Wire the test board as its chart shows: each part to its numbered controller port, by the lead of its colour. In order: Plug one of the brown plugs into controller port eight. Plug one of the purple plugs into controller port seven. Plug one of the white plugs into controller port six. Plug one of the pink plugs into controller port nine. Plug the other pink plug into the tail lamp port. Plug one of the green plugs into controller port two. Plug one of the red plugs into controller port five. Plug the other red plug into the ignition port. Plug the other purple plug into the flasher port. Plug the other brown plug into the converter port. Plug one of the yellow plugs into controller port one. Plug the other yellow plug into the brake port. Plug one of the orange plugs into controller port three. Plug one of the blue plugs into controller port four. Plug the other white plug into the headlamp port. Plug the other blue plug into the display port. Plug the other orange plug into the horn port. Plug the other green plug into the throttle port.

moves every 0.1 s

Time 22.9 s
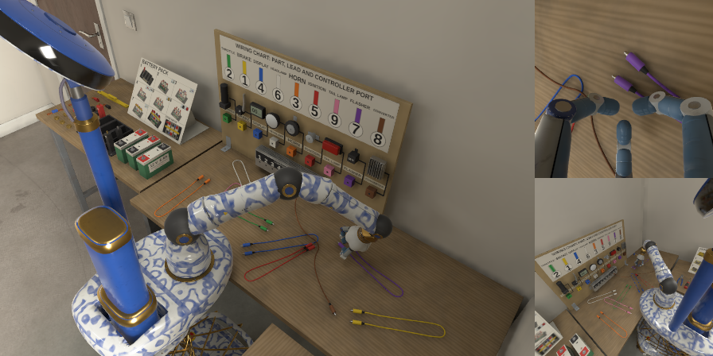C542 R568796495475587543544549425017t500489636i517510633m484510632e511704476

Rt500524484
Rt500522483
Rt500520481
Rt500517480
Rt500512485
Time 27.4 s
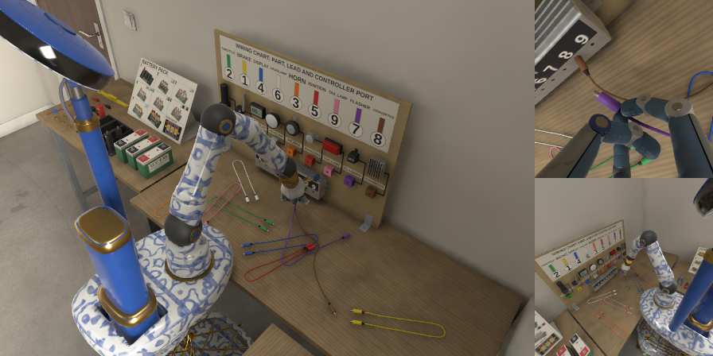C542 R525781541524591533472539412014t500528602i508500634m492500633e460663497

R463503536496520498500
R478514533497519498500
R494524530497517498500
R509525526498512499500
R517519523499507500500
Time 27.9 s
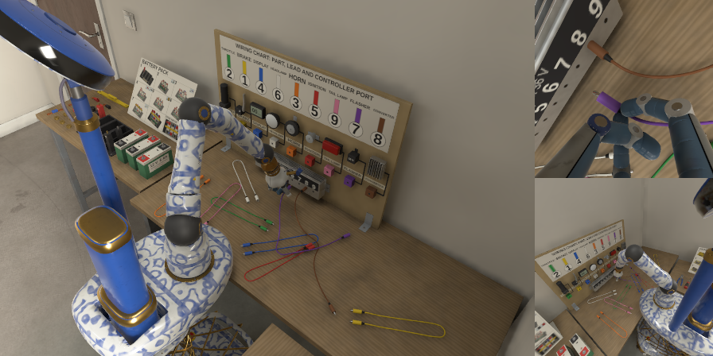C542 R517790557535592519447535423014t500529602i508500634m492500633e443674520

R517511517500504500500
R512506512
R505502506
hold
hold
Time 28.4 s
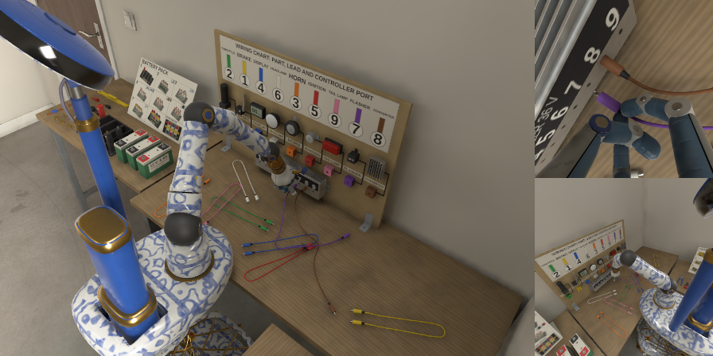C542 R522793563535592517445535425014t500528602i508500634m492500633e444681526

hold
hold
hold
R502500502497501502500
R503501504495502504500
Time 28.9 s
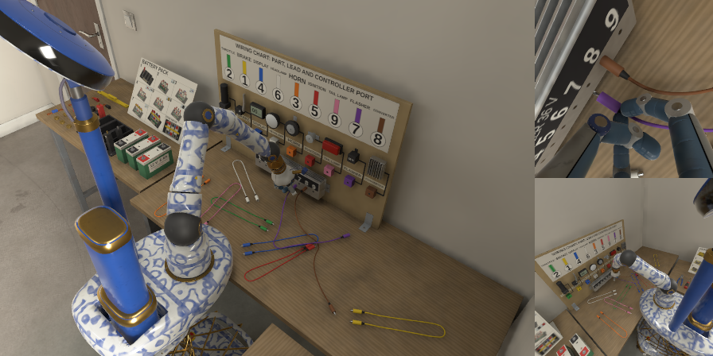C542 R522793563534593516444534424014t500529602i508500634m492500633e444682527

R503501506494503505500
R502501505494503505500
R503500504496502503500
R504500504
R504500504
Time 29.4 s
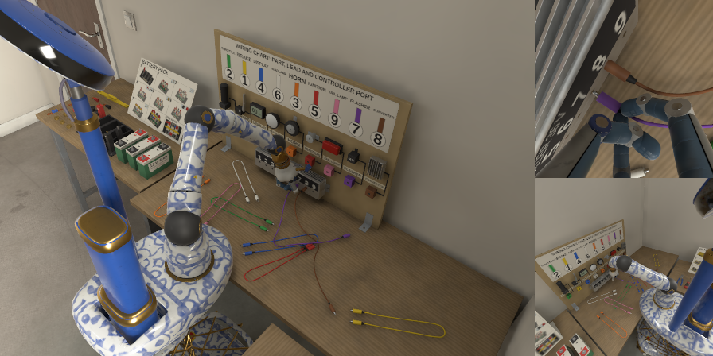C542 R524794565529596507439524424014t500528602i508500634m492501633e443688532

R503500504
hold
R502500502
hold
hold
R501499502501499499500
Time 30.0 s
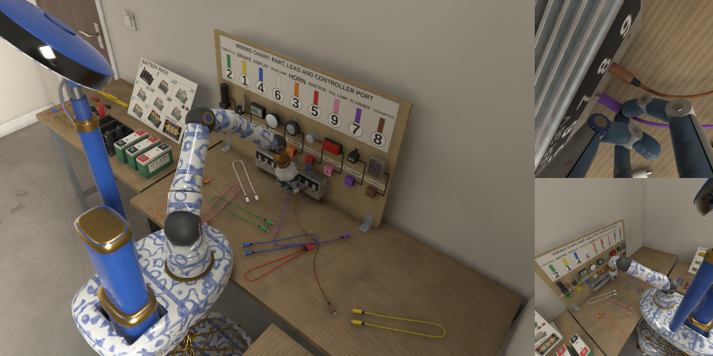C542 R524794566529596507439524424014t500529602i508502634m492502634e444689533

R502498503502499497500
R504498505504499496500
R505499507505499496500
R507499509505499496500
R508498509505499496500
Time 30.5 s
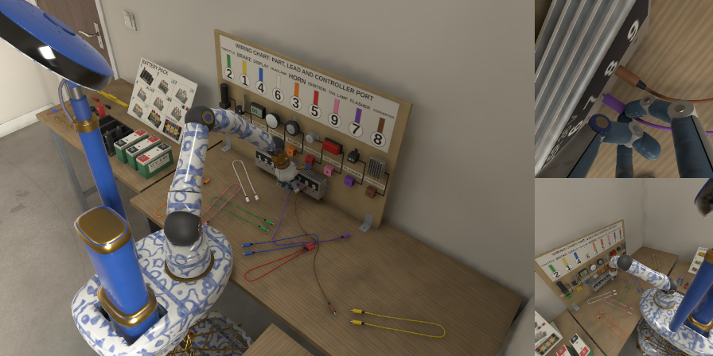C542 R525793567534593513442531425017t500529602i508506635m492507635e444687531

R506499508504499497500t500500499
hold
Rt500500501
hold
R503499504t500489515i497496497m503495497
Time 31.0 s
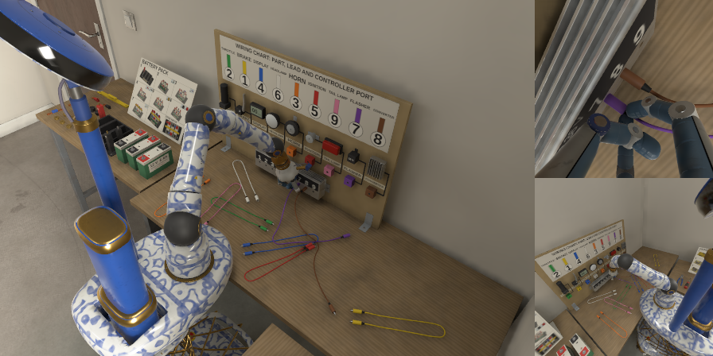C542 R526793568535592516443535425018t500528603i508507635m492508635e445686531

R499497500t500461530i502498497m498497497
R493495496t500458527i507501496m493500496
R481490491t500466516i509503495m490503495
R472486492500498500500t500473509i507505498m494505498
R466490495499490501500t500485504i503503501m497503501
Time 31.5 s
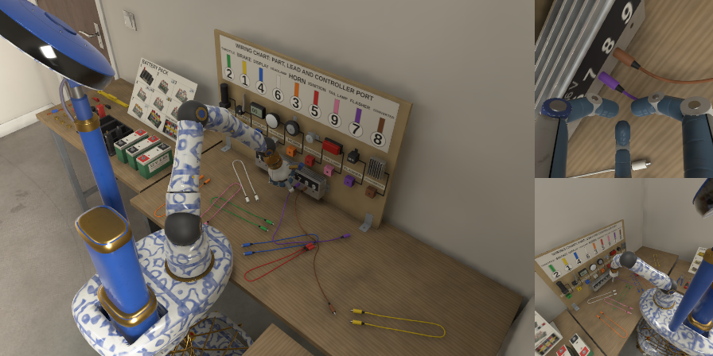C542 R517789566536592518446536424021t500482632i517509631m483509631e439680526

R467493501499479502500t500495501
R477497503498468503500
R487499503498459503500t500502500
R493498502499454503500t500502500
R494498502500453503500
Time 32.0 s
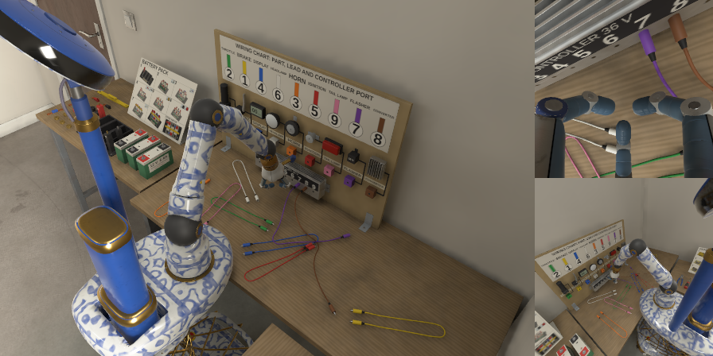C542 R508787567518593532495533406023t500480633i517510633m483509632e452670512

R494498502499453503500
R494499501499453502500
R495500500499453502500e525510498
R495500500498453502500
R495500500498453502500
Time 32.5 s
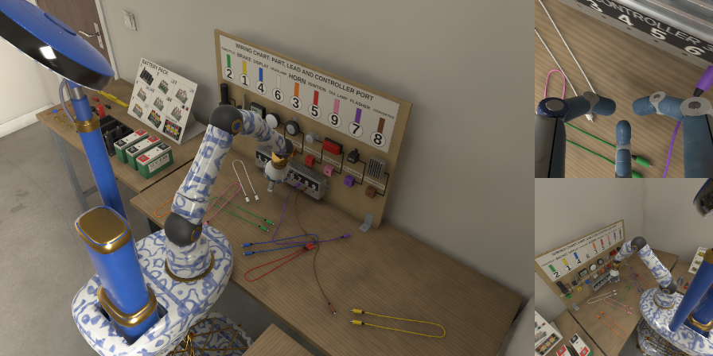C542 R503787568485594529572531438023t500481633i517510633m483509632e467673508

R496499499498454502500
R497500499497454501500
R497500500497454500500
R497500500498454500500
R497500499498454500500
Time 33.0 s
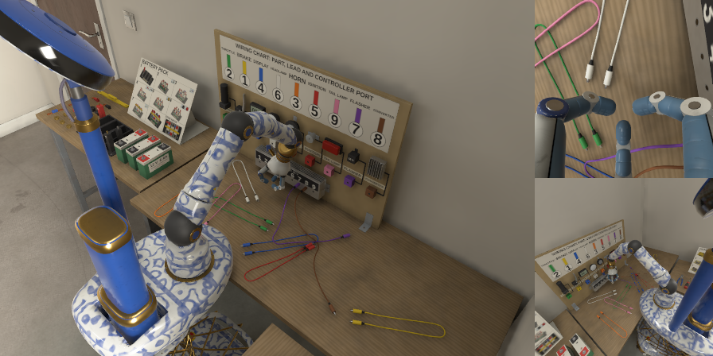C542 R501787566469595505595530512023t500481633i517510633m483509632e474681513

R498500499498454499500
R498500500498455498500
R498500500499455498500
R498500500499454498500
R499499501499454497500
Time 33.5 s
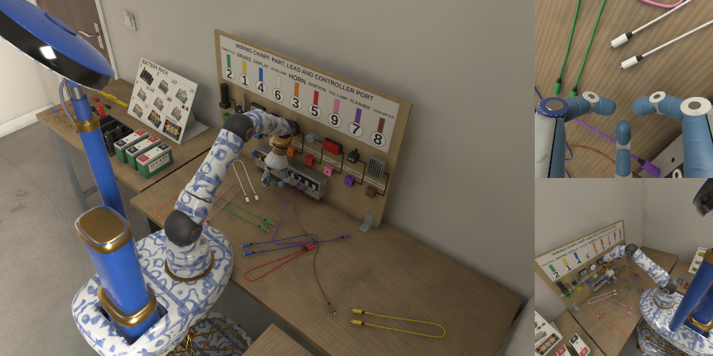C542 R501787566480596480555528578023t500481633i517510633m483509632e474687519

R499499502499454497500
R499500502500454498500
R497500503500455498500
R491500508501460498500
R483502514501467498500
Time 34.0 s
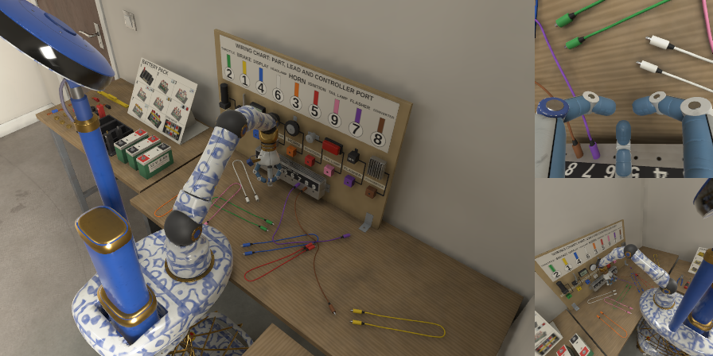C542 R499787568503596474484526595023t500481633i517510633m483509632e469685521

R477509518500480499500
R474516519
R481518513
R491516506
R498509501
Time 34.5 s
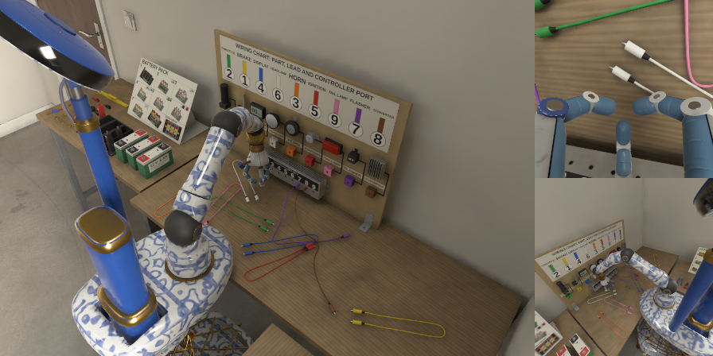C542 R490794575507596474474527593023t500481633i517510633m483509632e465689526

R500503500
hold
hold
Rt500506503
Rt500513504
Rt500519495
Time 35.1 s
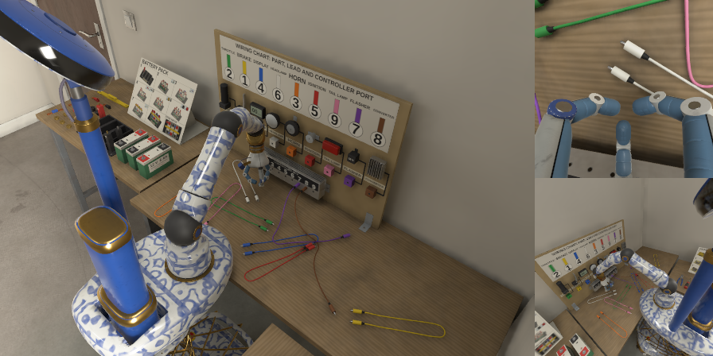C542 R490795575507596474474527593017t500489636i517510633m483509632e465690526

Rt500524485
Rt500523483
Rt500521481
Rt500518481
Rt500514483
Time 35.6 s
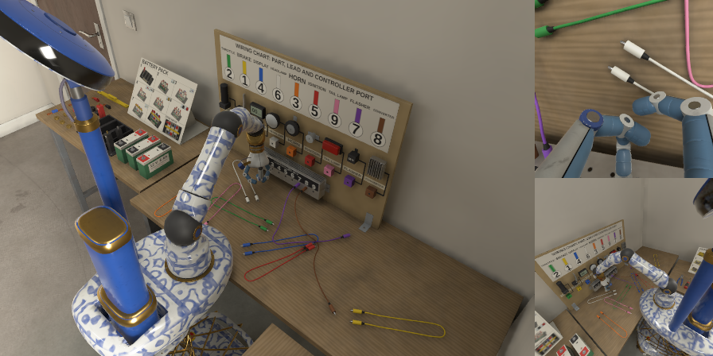C542 R490795575507596474474527593025t500523609i517510633m483509632e465690526

Rt500508490
hold
hold
R496507494494502498500
R492515489488505496500
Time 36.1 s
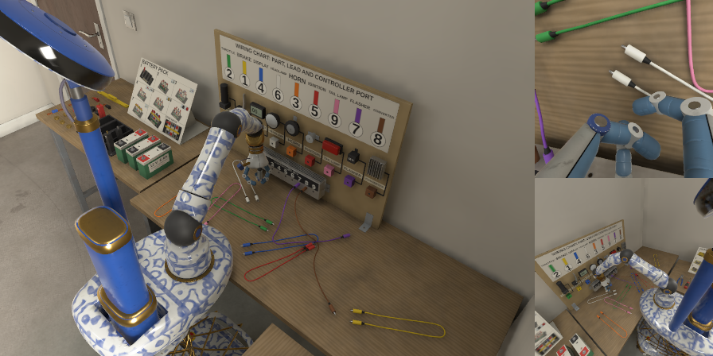C542 R490796574507595471475530592029t500529602i517510633m483509632e464691528

R489518487485506495500
R490518487486506495500
R494516492491504497500
R498514497
R500509499499500500500t500500499
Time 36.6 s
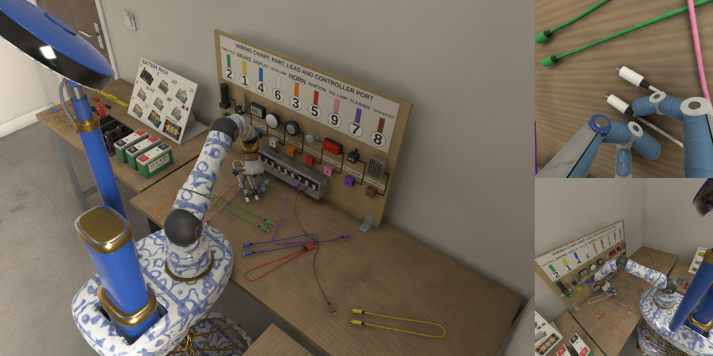C542 R486805569509588453484548586029t500528602i517510633m483509632e461701535

R500506499
R500503500
hold
R500500500
Rt500500501
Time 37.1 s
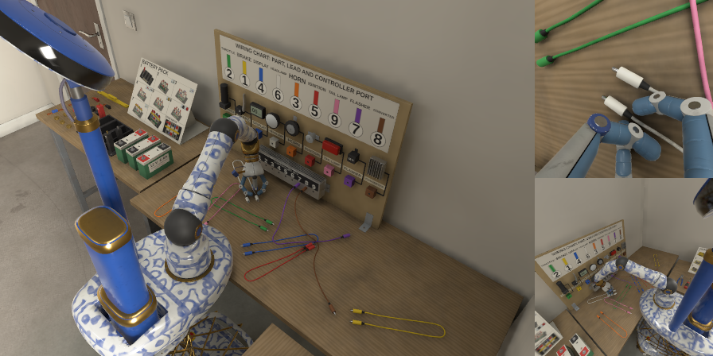C542 R486806569509588453484548586029t500528601i517510633m483509632e461702536

hold
Rt500500501
hold
hold
Rt500500499
